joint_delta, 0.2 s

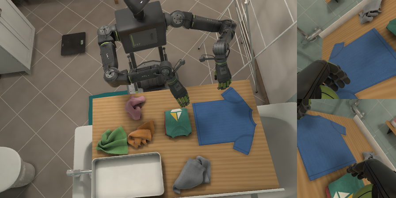R joints 95 2 -79 85 63 -80 55, 496 138 1006, 0 -1 -100, 88 47 0, 96, tips 15 -12 123, 21 106 124, 4 106 125, -13 107 122, -28 104 102. L joints 51 70 -25 115 66 -90 34, 466 367 1000, 0 -1 -100, -100 -5 0, 45, tips 15 -17 124, 21 -77 125, 4 -77 125, -12 -78 122, -27 -79 109. Torso joints 357. Base. Camera 995 -7 2248, -39 -3 -92, 19 98 -11

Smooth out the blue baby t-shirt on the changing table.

R501505501510499498505500i500500500r500500500 L502501501507501496505499t500500500i500501500m500500500r500500500l500500500 B519512541
